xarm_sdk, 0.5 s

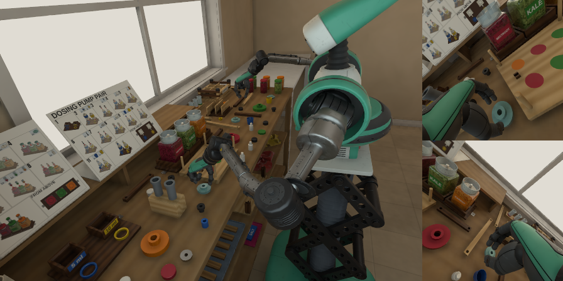R 461 -322 209, 0 -1 -100, 100 0 0, 16, tips 14 31 125, 23 62 125, 7 63 125, -10 40 66, -21 39 60. L 455 233 47, -1 -1 -100, -100 1 1, 44, tips 15 -17 125, 24 -76 125, 6 -76 125, -10 -40 66, -21 -39 60. Base. Camera 40 919 670, 40 -78 -48, -91 -41 -10
right.set_servo_cartesian([461.0, -322.3, 209.3, 179.9, 0.6, 90.0])
right.set_gripper_position(143)
right.move_thumb(14.5, 31.5, 124.6)
right.move_index(23.4, 62.4, 125.5)
right.move_middle(6.7, 62.8, 125.2)
right.move_ring(-9.8, 39.8, 66.0)
right.move_little(-21.0, 38.8, 59.7)
left.set_servo_cartesian([454.6, 232.6, 47.2, 179.3, -0.4, -90.3])
left.set_gripper_position(388)
left.move_thumb(14.8, -17.0, 124.6)
left.move_index(23.9, -75.6, 125.2)
left.move_middle(6.1, -76.1, 125.0)
left.move_ring(-9.9, -39.9, 66.2)
left.move_little(-21.1, -38.9, 59.8)
base.move(0.0, 0.0, 0.0)

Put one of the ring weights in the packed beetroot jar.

right.set_gripper_position(145)
right.move_thumb(14.5, 31.7, 124.7)
right.move_ring(-9.8, 39.7, 65.8)
right.move_little(-20.8, 38.7, 59.8)
left.set_servo_cartesian([455.2, 232.5, 27.7, 179.4, -0.4, -90.3])
left.set_gripper_position(244)
left.move_thumb(14.8, -25.6, 124.6)
left.move_index(23.9, -66.9, 125.2)
left.move_middle(6.1, -67.9, 125.1)
left.move_ring(-9.9, -40.0, 66.0)
left.move_little(-20.9, -38.8, 59.8)
base.move(0.0, 0.1, 0.0)
